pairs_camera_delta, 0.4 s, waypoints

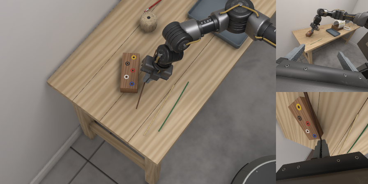R 34 -50 1798, -38 43 82, 91 34 24, 3. L 291 341 1351, -17 -70 69, 99 -11 12, 110. Camera 1751, -2 -38 -92

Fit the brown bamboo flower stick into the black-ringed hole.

R: position x=-16 y=-35 z=-31 rotation rx=+17.0 ry=-15.1 rz=-13.2 grip=-3 | L: position x=+0 y=+0 z=+0
